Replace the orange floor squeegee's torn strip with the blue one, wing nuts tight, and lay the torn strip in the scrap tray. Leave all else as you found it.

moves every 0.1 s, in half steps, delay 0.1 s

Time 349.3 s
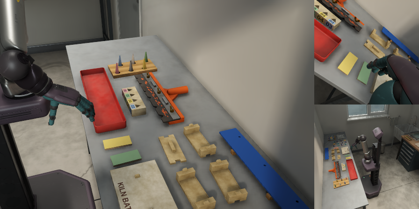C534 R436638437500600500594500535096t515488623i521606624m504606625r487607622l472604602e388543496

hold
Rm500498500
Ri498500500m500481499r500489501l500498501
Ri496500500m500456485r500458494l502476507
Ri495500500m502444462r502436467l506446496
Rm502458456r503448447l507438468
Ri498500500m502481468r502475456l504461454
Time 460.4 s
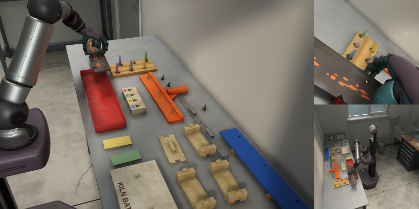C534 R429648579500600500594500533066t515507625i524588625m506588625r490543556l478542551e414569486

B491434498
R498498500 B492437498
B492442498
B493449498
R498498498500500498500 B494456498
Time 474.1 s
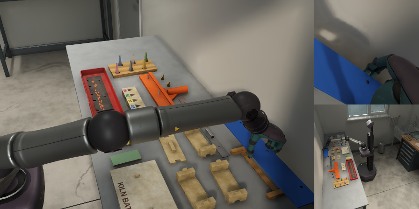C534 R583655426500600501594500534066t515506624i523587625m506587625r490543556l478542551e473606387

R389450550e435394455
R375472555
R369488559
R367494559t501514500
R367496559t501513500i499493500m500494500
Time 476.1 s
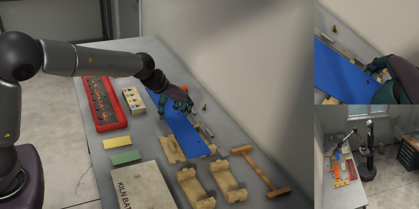C534 R516648457500600500594500534066t515506625i523587626m506587626r490543556l478542551e431563388

B502516500
B503529500
Rt500516499m500493499 B504541500
B505550500
B506557499
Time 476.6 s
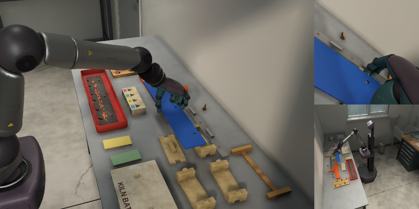C534 R513647470500600501594500534066t515506625i523587626m506587626r490543556l478542551e429563398

Ri500492500 B507562499
B508566499
B508568500
B507567500
B507563500
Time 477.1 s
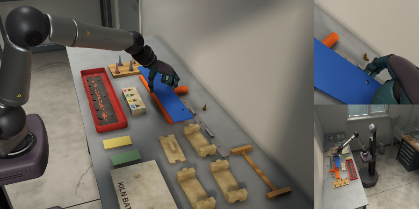C534 R505648507500600500594500534066t515506624i524587626m506587626r490543556l478542551e420563437

B506558499
B506551499
Rt501515499 B504542500
B503531500
B502520500
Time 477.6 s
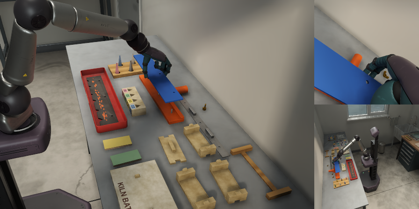C534 R500648531500600500594500534066t515506624i524587626m506587626r490543556l478542551e414563462

hold
Rt501514500i499493500m500494499
hold
Rt501513500
hold
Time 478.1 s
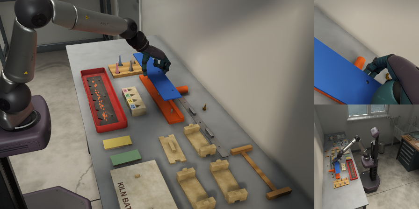C534 R499647533500600500594500534066t515506624i523587626m507587625r490543556l478542551e414563464

Rt501515500
hold
hold
R498526498496500498500t501516499i499491500m500493499
R498554498492500498500t501518499i499490500m500491499
R498580500490500498500t501519499
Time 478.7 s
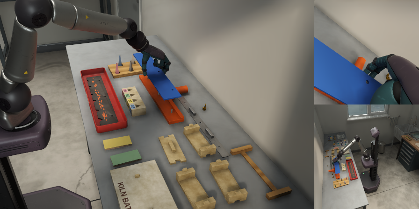C534 R499649533500600499594500534066t515506625i523587626m507587625r490543556l478542551e415564465

R498586500490500496500
R496578500t501518499
R496560500
R498538500
R498518498
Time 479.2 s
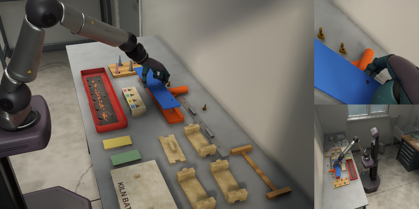C534 R499664533502600494594500534066t515506625i523587626m507587625r490543556l478542551e420566471

hold
hold
hold
hold
hold
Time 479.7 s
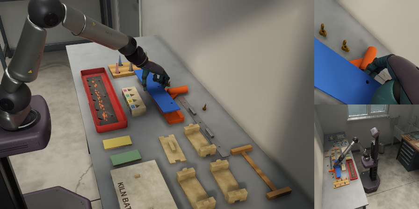C534 R499666533502600494594500534066t515506625i523587626m507587625r490543556l478542551e420566471

R500498496
hold
Rt501517499i500491500m499492499
hold
hold
